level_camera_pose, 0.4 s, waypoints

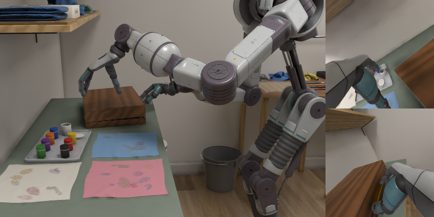R -102 492 1781, -80 57 -20, -24 0 97, 42, tips 21 14 153, 22 98 155, 8 55 79. L -255 364 1471, 0 100 0, 99 0 11, 119, tips 22 14 152, 30 -130 154, 6 -130 154. Base. Camera 553, 0 29 96, 100 0 0
R474623695420557480476500597042t500500500i500500500m500500500 L436591618500600500599500511119t500500500i500500500m500500500 B500500500

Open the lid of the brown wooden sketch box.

R474620695420556480476500597027t502527496i504472495
